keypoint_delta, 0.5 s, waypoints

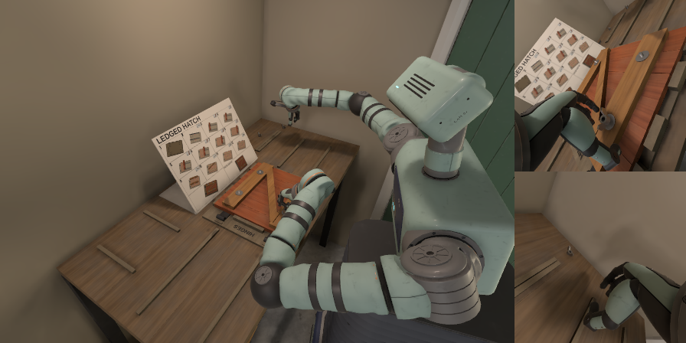R 182 608 1196, -1 100 0, 54 1 84, 17, tips 14 18 90, 14 60 92, 5 37 63. L 110 646 644, -3 100 -3, 62 0 -78, 43, tips 13 -2 99, 13 -78 101, 5 -36 62. Base. Camera 713, 1 60 80, 100 -1 0

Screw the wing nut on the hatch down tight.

R500500500498500496503500504t500500500i500500500m499500500 L504500484514500497502500511t499507505i500495504m500499499 B500501500
